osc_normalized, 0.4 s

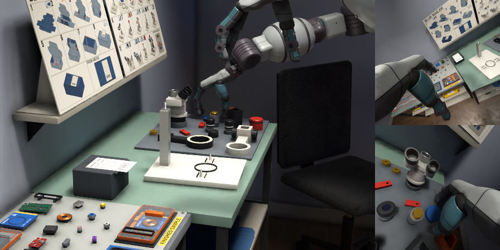R 819 -422 40, 0 0 -100, 95 -32 0, 76, tips 21 10 153, 34 106 155, 9 106 154. L 567 445 426, 0 0 -100, -100 0 0, 119, tips 22 14 152, 30 -130 154, 6 -130 154. Base. Camera 436 1715 662, 21 -93 -30, -98 -22 1

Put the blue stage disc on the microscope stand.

[0.005, 0.002, -0.062, 0.000, 0.000, 0.000, -0.28, 0.000, 0.000, 0.000, 0.000, 0.000, 0.000, 0.000, 0.000, 0.000, 0.000, 0.000, 0.000, 0.000, 0.000, 0.000, -1.00, 0.000, 0.000, 0.000, 0.000, 0.000, 0.000, 0.000, 0.000, 0.000, 0.000, 0.000, 0.000]
